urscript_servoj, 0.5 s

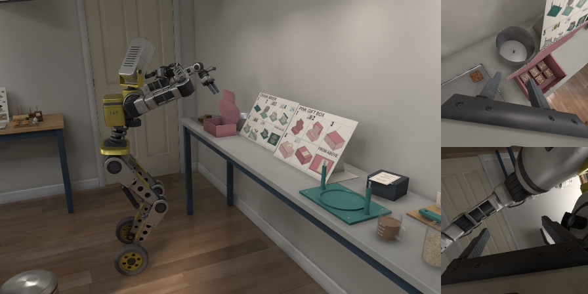R joints 112 22 -77 111 -13 45 -42, 186 119 371, -60 75 -30, -80 -58 16, 110. L joints 99 46 -74 78 93 -75 -2, 605 219 248, 50 -36 -79, -57 -82 0, 55. Torso joints 324. Base. Camera 29 -2154 632, 23 92 -31, 97 -25 -1
servoj([1.9461, 0.3889, -1.3373, 1.9384, -0.2274, 0.7850, -0.7379]) # right
rq_move(0) # right
servoj([1.7261, 0.7966, -1.2879, 1.3576, 1.6186, -1.3145, -0.0276]) # left
rq_move(128) # left
set_torso([0.324])
set_base([0.000, 0.000, 0.0000])

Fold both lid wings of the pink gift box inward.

servoj([1.8235, 0.5643, -1.3612, 1.9912, 0.2548, 0.1665, -0.3755]) # right
servoj([1.7246, 0.7972, -1.2882, 1.3585, 1.6180, -1.3130, -0.0275]) # left
